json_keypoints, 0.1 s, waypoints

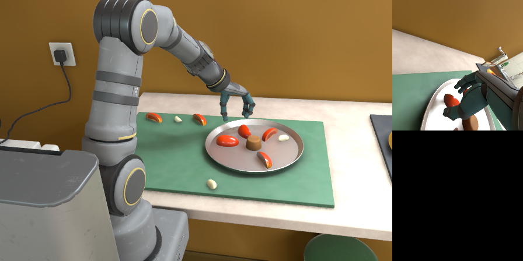R 507 -157 950, 0 0 -100, 54 -84 0, 44, tips 12 11 105, 18 68 105, 3 68 106. Base. Camera -423 -284 1461, 83 22 -51, 22 -97 -5
{"arm": {"points": [507.1, -157.2, 1070.2, 490.1, -129.8, 950.2, 524.5, -184.2, 950.2], "thumb": [12.3, 10.8, 105.0], "index": [18.1, 67.8, 105.4], "middle": [3.0, 67.8, 105.6]}, "base": [0.0, 0.0, 0.000]}

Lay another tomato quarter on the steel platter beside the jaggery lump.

{"arm": {"points": [557.6, -56.2, 1073.8, 536.1, -32.2, 953.7, 579.1, -80.9, 953.9], "thumb": [12.4, 10.6, 105.0], "index": [18.1, 68.0, 105.4], "middle": [3.1, 67.9, 105.5]}, "base": [0.2, 0.0, 0.000]}
